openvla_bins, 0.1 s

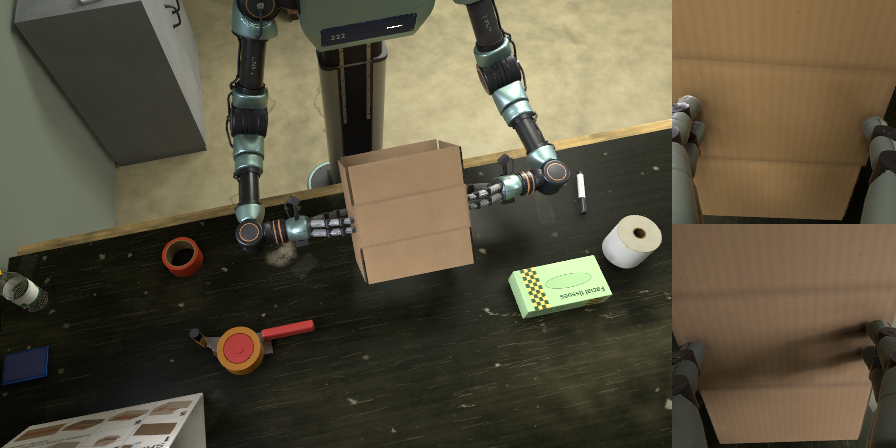R 24 -13 1300, 98 -19 4, 9 23 -97, 126, tips 0 -76 145, 12 74 146, -12 74 146. L 312 -70 1313, -98 20 -5, -9 -24 97, 126, tips 0 76 145, 12 -75 146, -12 -74 147. Base. Camera 1318, -5 -47 -88

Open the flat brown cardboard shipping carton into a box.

127 128 126 140 125 128 255 128 128 128 128 128 128 128 128 128 127 128 127 141 125 130 255 128 128 128 128 128 128 128 128 128 128 128 128
